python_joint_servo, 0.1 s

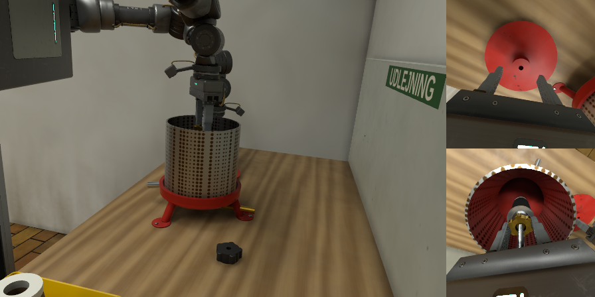R joints 104 -2 -110 81 -71 18 149, 538 -5 229, 0 0 -100, -41 91 0, 44. L joints 95 27 -126 88 -56 5 -26, 555 269 90, 0 0 -100, 4 -100 0, 72. Torso joints 746. Base. Camera 600 -858 426, -1 96 -28, 100 3 7
right.servo_j([1.818, -0.041, -1.928, 1.406, -1.247, 0.307, 2.604])
right.gripper.move(0.044)
left.servo_j([1.656, 0.477, -2.207, 1.541, -0.978, 0.088, -0.461])
left.gripper.move(0.072)
torso.move(0.746)
base.move(0.000, 0.000, 0.000)

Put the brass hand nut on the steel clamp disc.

right.servo_j([1.815, -0.032, -1.925, 1.418, -1.241, 0.297, 2.608])
right.gripper.move(0.061)
